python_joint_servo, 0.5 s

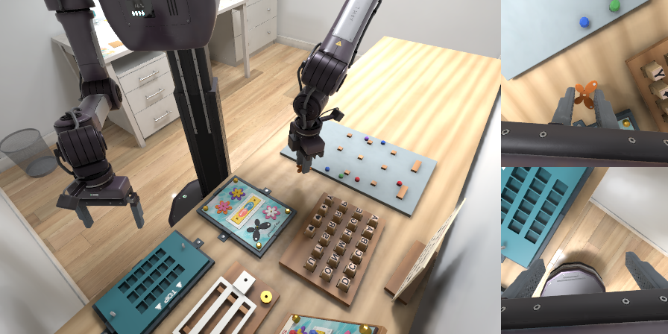R joints 13 -1 -16 95 -19 -99 35, 520 -104 110, 17 -6 -98, -1 -100 6, 110. L joints 70 83 -102 116 -61 -16 47, 327 364 77, 0 0 -100, 95 30 0, 26. Torso joints 839. Base. Camera 876 243 646, -69 -4 -72, 0 100 -5
right.servo_j([0.224, -0.012, -0.280, 1.654, -0.335, -1.728, 0.610])
right.gripper.move(0.110)
left.servo_j([1.223, 1.441, -1.785, 2.025, -1.072, -0.277, 0.828])
left.gripper.move(0.026)
torso.move(0.839)
base.move(0.000, 0.000, 0.000)

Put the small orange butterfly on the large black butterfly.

right.servo_j([0.221, -0.011, -0.282, 1.656, -0.335, -1.726, 0.612])
left.servo_j([1.293, 0.982, -1.742, 1.739, -1.193, -0.224, 1.399])
left.gripper.move(0.021)
torso.move(0.840)
